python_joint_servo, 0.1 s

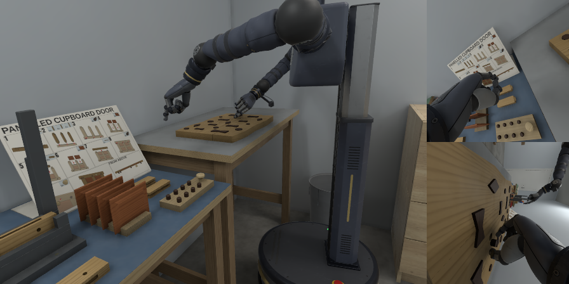R joints 47 77 -91 130 2 -9 -10, 403 -176 883, 76 13 -64, -17 99 1, 18, tips 15 24 124, 15 70 125, 7 43 74, -10 40 66, -21 40 59. L joints 61 88 -72 124 57 -53 46, 464 376 972, 0 0 -100, -100 1 0, 0, tips 33 -78 95, 29 -110 121, 5 -40 64, -10 -37 59, -22 -37 55. Torso joints 724. Base. Camera 92 1173 1133, 30 -91 -27, -95 -30 -5
right.servo_j([0.823, 1.337, -1.595, 2.272, 0.038, -0.160, -0.167])
right.gripper.move(0.018)
right.move_thumb(0.015, 0.024, 0.124)
right.move_index(0.015, 0.070, 0.125)
right.move_middle(0.007, 0.043, 0.074)
right.move_ring(-0.010, 0.040, 0.066)
right.move_little(-0.021, 0.040, 0.059)
left.servo_j([1.060, 1.537, -1.249, 2.157, 0.995, -0.925, 0.804])
left.gripper.move(0.000)
left.move_thumb(0.033, -0.078, 0.095)
left.move_index(0.029, -0.110, 0.121)
left.move_middle(0.005, -0.040, 0.064)
left.move_ring(-0.010, -0.037, 0.059)
left.move_little(-0.022, -0.037, 0.055)
torso.move(0.724)
base.move(0.000, 0.000, 0.000)

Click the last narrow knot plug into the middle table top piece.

right.servo_j([1.129, 1.314, -1.862, 2.277, 0.322, -0.202, -0.298])
right.gripper.move(0.017)
right.move_index(0.015, 0.069, 0.125)
right.move_middle(0.006, 0.043, 0.073)
right.move_little(-0.022, 0.040, 0.059)
left.servo_j([1.053, 1.488, -1.242, 2.218, 0.949, -0.995, 0.867])
left.move_middle(0.005, -0.040, 0.065)
